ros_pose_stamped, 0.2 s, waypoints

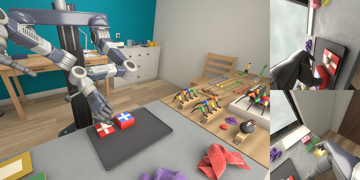R 582 -88 272, 24 62 -75, 72 -63 -29, 96, tips 15 -12 123, 21 106 124, 4 106 125, -13 107 122, -28 104 102. L 554 193 67, 2 65 -76, -100 3 0, 43, tips 15 -7 124, 15 -86 126, 6 -43 74, -10 -40 66, -21 -39 59. Base. Camera 1029 140 451, -84 29 -45, 31 95 4
right_pose: {position: {x: 0.5817, y: -0.0881, z: 0.2722}, orientation: {x: -0.869, y: -0.343, z: -0.240, w: 0.263}}
right_gripper: {position: 0.0960}
right_thumb: {thumb_x: 0.0149, thumb_y: -0.0120, thumb_z: 0.1231}
right_index: {index_x: 0.0211, index_y: 0.1056, index_z: 0.1242}
right_middle: {middle_x: 0.0039, middle_y: 0.1063, middle_z: 0.1253}
right_ring: {ring_x: -0.0126, ring_y: 0.1067, ring_z: 0.1216}
right_little: {little_x: -0.0282, little_y: 0.1043, little_z: 0.1022}
left_pose: {position: {x: 0.5542, y: 0.1926, z: 0.0674}, orientation: {x: -0.654, y: 0.673, z: 0.241, w: 0.250}}
left_gripper: {position: 0.0428}
left_thumb: {thumb_x: 0.0155, thumb_y: -0.0069, thumb_z: 0.1243}
left_index: {index_x: 0.0150, index_y: -0.0858, index_z: 0.1256}
left_middle: {middle_x: 0.0065, middle_y: -0.0435, middle_z: 0.0740}
left_ring: {ring_x: -0.0097, ring_y: -0.0403, ring_z: 0.0659}
left_little: {little_x: -0.0212, little_y: -0.0393, little_z: 0.0593}
base: {forward: 0.0000, left: 0.0000, turn_left: 0.000}

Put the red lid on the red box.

right_pose: {position: {x: 0.5819, y: -0.0881, z: 0.2721}, orientation: {x: -0.869, y: -0.343, z: -0.240, w: 0.263}}
left_pose: {position: {x: 0.5576, y: 0.1677, z: 0.0566}, orientation: {x: -0.611, y: 0.713, z: 0.221, w: 0.263}}
left_gripper: {position: 0.0425}
left_thumb: {thumb_x: 0.0154, thumb_y: -0.0077, thumb_z: 0.1243}
left_index: {index_x: 0.0151, index_y: -0.0858, index_z: 0.1256}
left_middle: {middle_x: 0.0065, middle_y: -0.0435, middle_z: 0.0741}
left_little: {little_x: -0.0210, little_y: -0.0392, little_z: 0.0593}
base: {forward: -0.0002, left: 0.0000, turn_left: 0.000}
